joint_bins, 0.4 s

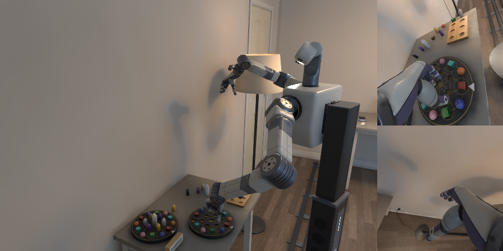R joints 98 23 -70 91 -116 97 -119, 605 -54 572, 0 0 -100, 100 0 0, 96, tips 15 -12 123, 21 106 124, 4 106 125, -13 107 122, -28 104 102. L joints -56 50 17 102 97 -34 -73, 232 438 64, 0 1 -100, -78 63 1, 29, tips 15 -16 124, 15 -77 125, 6 -44 74, -10 -40 66, -21 -39 59. Torso joints 846. Camera -529 1269 886, 72 -62 -30, -66 -75 -2

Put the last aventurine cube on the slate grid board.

128 129 128 129 128 128 129 255 128 128 128 128 128 128 128 128 128 128 128 128 128 128 128 167 113 86 160 12 124 243 76 128 128 128 128 128 128 128 128 128 128 128 128 128 128 128 129
